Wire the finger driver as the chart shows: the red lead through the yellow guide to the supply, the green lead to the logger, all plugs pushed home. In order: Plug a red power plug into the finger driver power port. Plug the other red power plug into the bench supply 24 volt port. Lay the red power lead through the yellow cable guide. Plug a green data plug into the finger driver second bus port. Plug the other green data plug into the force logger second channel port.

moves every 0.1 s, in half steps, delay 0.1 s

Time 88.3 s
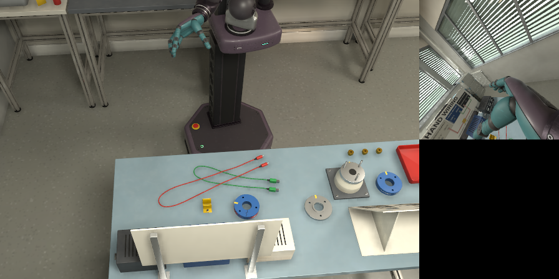C554 R485743523519530407402502481096t515488623i521606624m504606625r487607622l472604602e543695647

hold
B502498499
B506492497
B513483494
R495502496 B520474491
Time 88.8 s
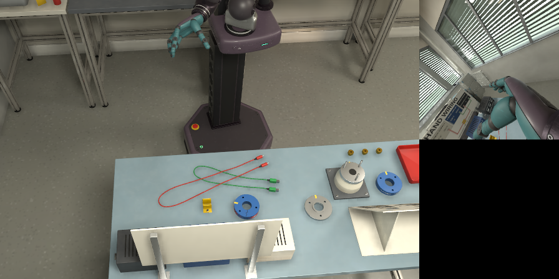C554 R484743522518530406402502482096t515488623i521606624m504606625r487607622l472604602e542695646

B526466488
B531459485
B535453483
B538448482
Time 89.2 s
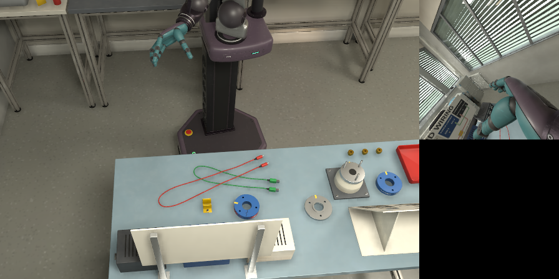C554 R467743509515530406401502485096t515488623i521606624m504606625r487607622l472604602e532695633

B541445481
B542443480
B543442479
B542442479
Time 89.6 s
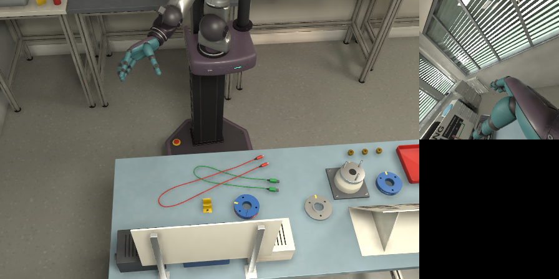C554 R439743489509530405400502491096t515488623i521606624m504606625r487607622l472604602e509695607

B541445480
B539449482
B535453483
B531459485
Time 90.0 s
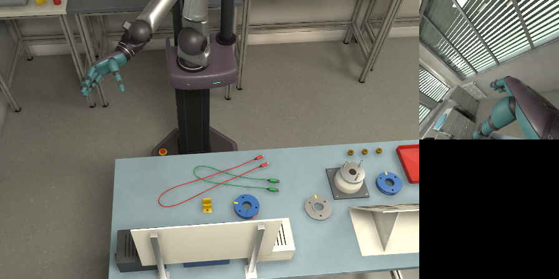C554 R416743475504530405400502496096t515488623i521606624m504606625r487607622l472604602e494695591

B525466488
B520474491
B513482494
B507492496
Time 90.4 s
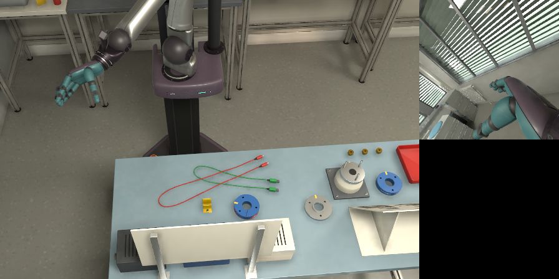C554 R399743465501530405400502500096t515488623i521606624m504606625r487607622l472604602e479695577

hold
hold
hold
hold
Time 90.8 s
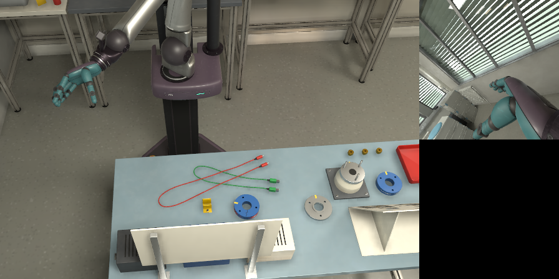C554 R399743466501530405400502500096t515488623i521606624m504606625r487607622l472604602e479695577

hold
hold
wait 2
Ri499500500m500490500r500497501
Ri497500500m500466493r500476499l501488505
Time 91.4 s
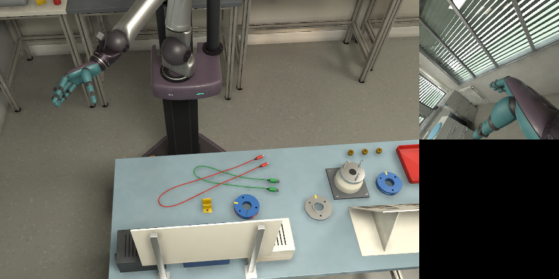C554 R399743465501530405400502500096t515488623i521606624m504606625r487607622l472604602e479695577

Ri495500500m501446471r501442481l504457504
Ri495500500m502452457r502441455l507438480
Rm501475463r502464451l505452456
Rr501490469l503480458
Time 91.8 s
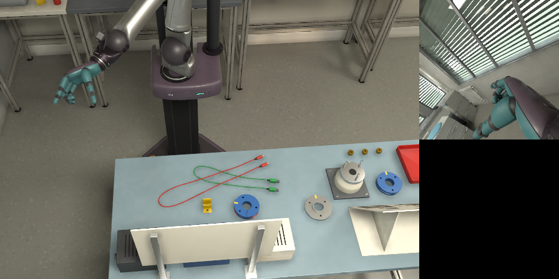C554 R399743465501530405400502500075t515488623i517605624m505551598r488549601l476559604e479695577

Rm501498493l500499477
Rm501499494r501500498l500501493
Rm500500496r501500498l500501497
R500502500r500501496l501500498
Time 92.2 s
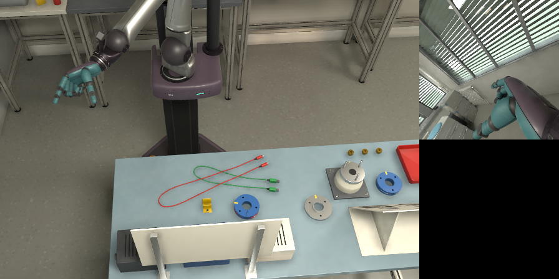C554 R399743465501530405400502500072t515488623i515605624m506543577r490539570l478539561e479695577

R509510491503496500500
R527526473508488504500r500500498
R556550448516476508500r500500499
R590578423524464513500
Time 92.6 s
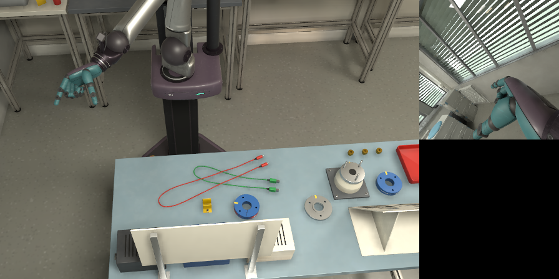C554 R400745464503532405400501498072t515488623i515605624m506544575r490540567l479539559e478695576

R629606408530450518500
R667632403536438523500
R704652411538426529500
R736666428539416531500
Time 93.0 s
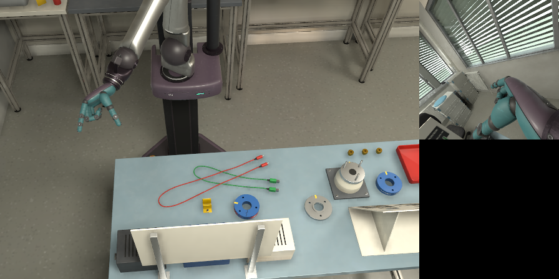C554 R420761450522547415404494472072t515488623i515605624m506544575r490540566l479539559e472694567

R764678457537406535500e474508384
R781684494534400534500
R790684534530394535500
R785680577527392535500
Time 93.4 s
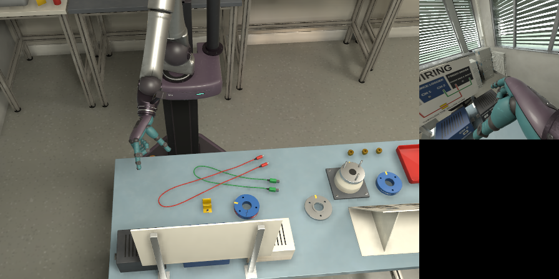C554 R461790442546570445431489428072t515488623i515605624m506544575r490540566l479539559e466694550

R761664611522394531500e542536379
R730648636517400527500e557540391
R696628650512406521500e565544405
R658608653509416516500
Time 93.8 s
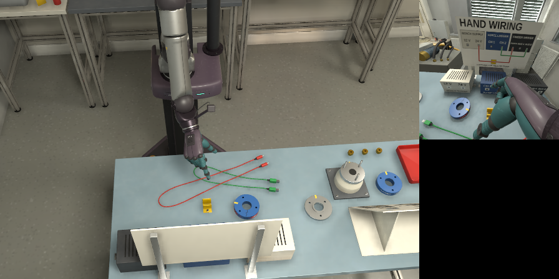C554 R507820459552584487487493401072t515488623i515605624m506544575r490540566l479539559e472700529

R624586643508428511500
R589564621506442508500
R558544591503458505500
R531526557502476503500
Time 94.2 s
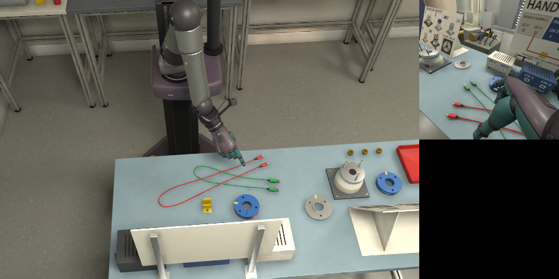C554 R530836483544589513531499405072t515488623i515605624m506544575r490540566l479539559e483707518

R514510530501488502500
R504502512
hold
hold
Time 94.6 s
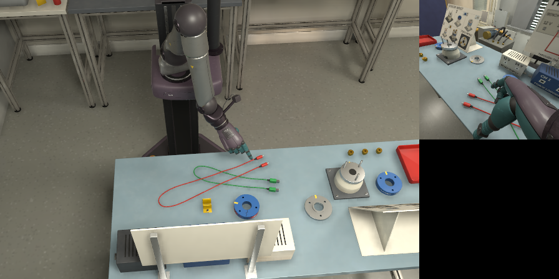C554 R534839491541589518541500409072t515488623i515605624m506544575r490540566l479539559e486709516

hold
hold
hold
R495498503
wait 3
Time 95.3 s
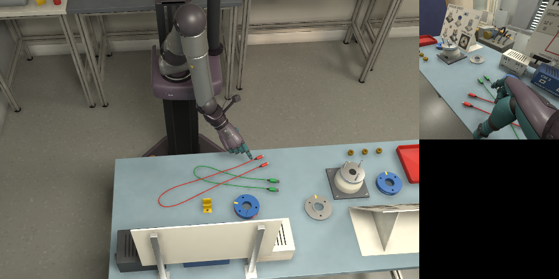C554 R534839491541589519541500409072t515488623i515605624m506544575r490540566l479539559e485709516

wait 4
R516520506t500503501i500494502
R534544510t500512501i500482498
R541562513i500484498
R534564510t500511500i500489493
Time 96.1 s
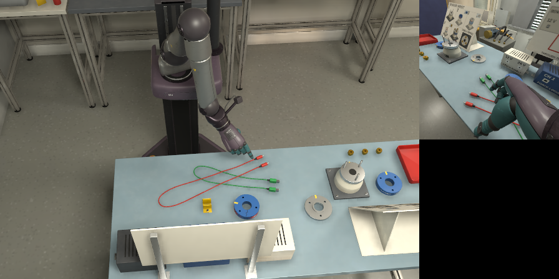C554 R537843492541589519541500409057t515496625i515591625m506544575r490540566l479539559e489711513

R520556508499500498500t500509495i501488484
R512548506t500511489i501489486
R505530504t500512483i501491491
Rt501510487i501491498
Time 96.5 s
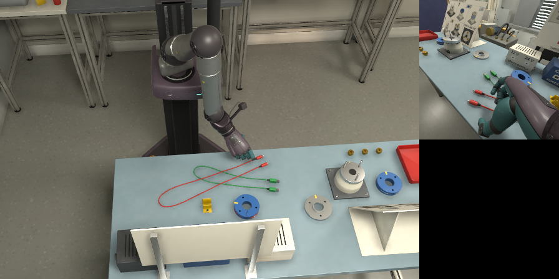C554 R541853493541589519541500409035t516510617i516576608m506544575r490540566l479539559e498720506

Rt501512493i501490500
Rt501510498i501495500
Rt501508500i500499500
Rt500501498i501496498m500500499r500500499l500500499
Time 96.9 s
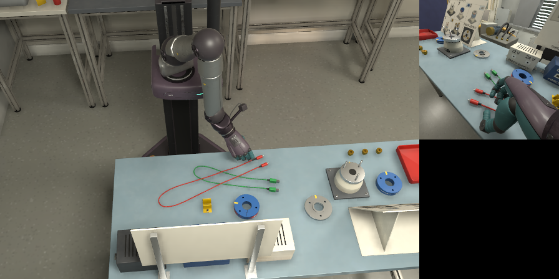C554 R542854493542589519541500409017t517524607i517567608m506544575r490540566l479539559e499723504

Rt500499500i500497500m501500500l500500501
Rt500501500l500500501
Rt501503501
R498500501t500503500i500499500m499500500
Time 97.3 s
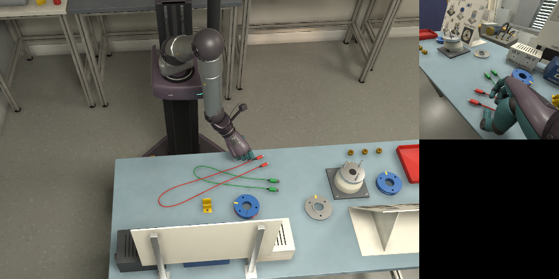C554 R542854493542589519541500409014t517525607i517565608m507544574r490540566l479539560e499723504

R512510504t500500499i500500499m499500500
R532524507500498500500t500501500i500501500
R547538511500496500500t500502500i500501500e550538491
R548544512500494500500e552544490
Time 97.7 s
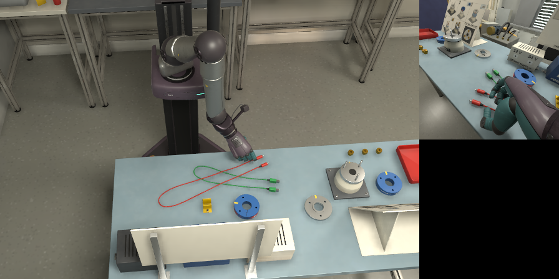C554 R545856493541589519542500409012t517527607i518565608m506544574r490540566l479539560e501724504

R537542511e546544489
R525538507e536540489
R513530508
R501526509500500500500
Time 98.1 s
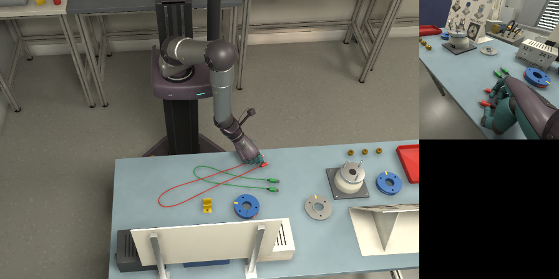C554 R551864495541589520544500410011t517529607i518565608m506544574r490540566l479539560e509731502

R496520512
R492516513
R492514513
R494512512
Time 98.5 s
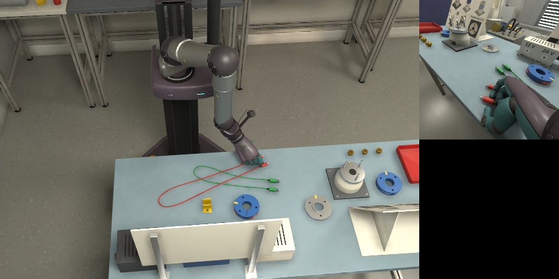C554 R551867496541589520544500410011t517529607i518565608m506544574r490540566l479539560e511736500

R496510508
hold
R498504504
R498504504t500499501
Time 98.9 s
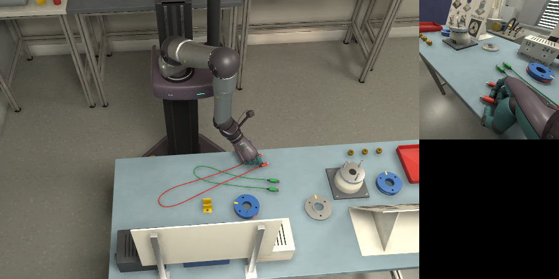C554 R550868497541589520544500410010t518530606i518566607m506544574r490540566l479539560e512737500

Ri500499501
hold
Rt500504501i500495501
Ri500495500
Ri500495500
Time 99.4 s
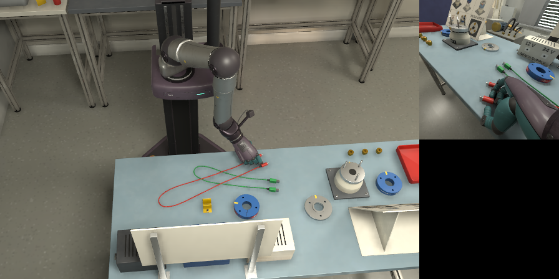C554 R550868497541589520544500410009t518530606i518564608m506544574r490540566l479539560e512737500

Rt499502500i500495500
hold
Rt499502500i500500501
Rt499500499i500498499l500500499
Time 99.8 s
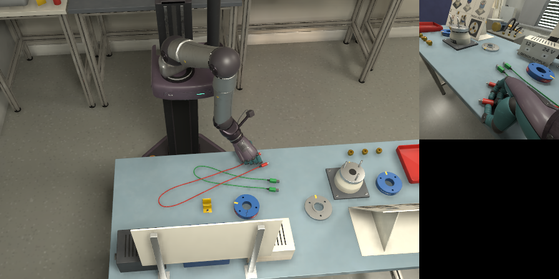C554 R551868497541589520544500410003t518533606i518559608m506543574r490540566l479539560e512737500

Rt500504498i501495498m500500497r500501498l500500497
R498502504t500506497i501492497r500500497l501500497
R497494502m500500497r500500497
R497484502t500507497i501493497m500500497r500500497l501501497
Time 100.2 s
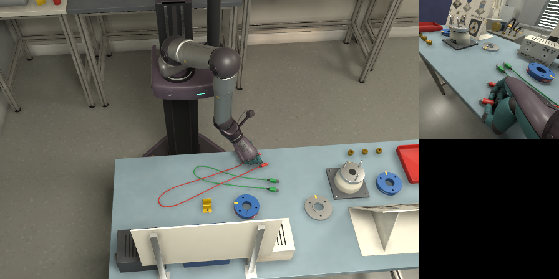C554 R551868497541589520544500410001t518534605i519558607m506543572r490540564l479539557e512737500

R497468502m500500497r500500497
R498452501t500504498i501496498m500500497r500500497l500500498
R497440502t500502499i501497499m500500497r500500497l500500498
R498438501m500500497r500501498
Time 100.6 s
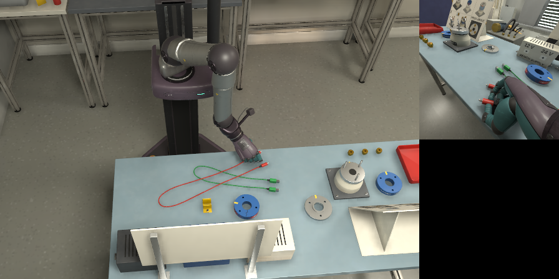C554 R550865497541589520544500410001t518534606i519557607m506543568r490540560l479540555e510733502

R497456502i500497499m500501498l500501499
R498476501r500502499l500501499
hold
hold
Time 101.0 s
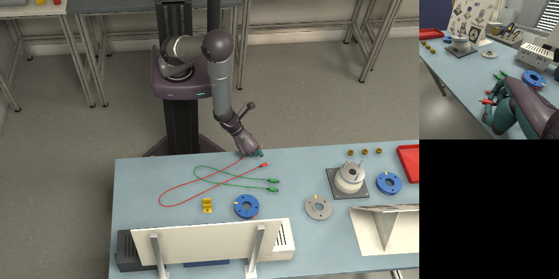C554 R550857497541589520544500410002t518534606i518558608m506544565r490541558l479541553e506725506

hold
R483472497
R467444489500502500500
R447410477500512497500
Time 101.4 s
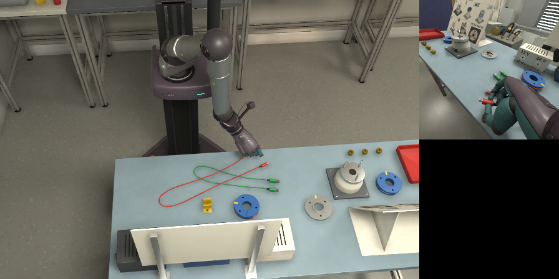C554 R549855497541589520544500410002t518534606i518558608m506544565r490542558l478541552e506724506

R436394465503522493500
R432386453503532490500
R432388443503536490500
R431390438503538490500
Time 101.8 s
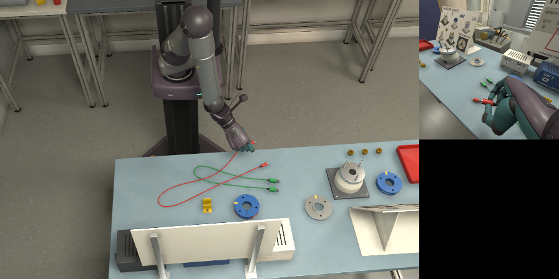C554 R540837490546587515532500405002t518534606i518558608m506544565r490542558l478541552e490710515

R428394436503540490500
R419400435501542492500
R410406436500546490500
R401416440500548490500
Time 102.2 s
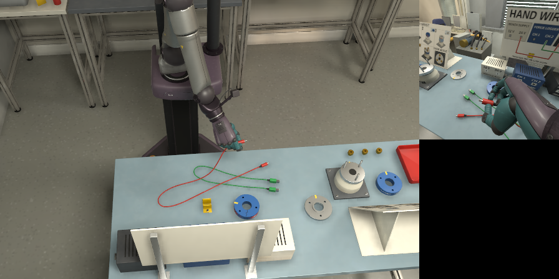C554 R526818477554584503505500400002t518534606i518558608m506544565r490542558l478541552e474697536

R393428443499548491500
R388442450500548493500t500503499i501496498
R384456455498550494500t500504498i501495497m500500499r499501499
R381470460499550496500i501496498
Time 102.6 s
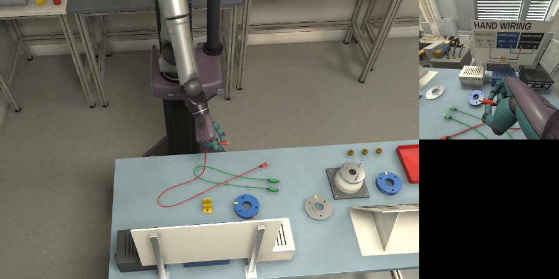C554 R511808469557582489481500402002t518534606i519557608m506544565r490542558l478541552e469695547

R380480465498550497500t500503499
R379490468499550498500
R380496473499550498500t500504498i501495498r500500499l500501499
R381498474500550500500t500505497i501495497m500501499
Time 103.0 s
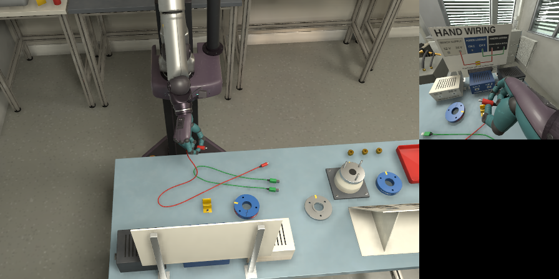C554 R491805462553580473454500411002t518534606i519557608m506544564r490543557l478541552e469694553

R382500476501550502500t501506497i501494497
R385500474502550503500t501507497
R391502472502550503500i501493497
R407506463503550505500t500508496
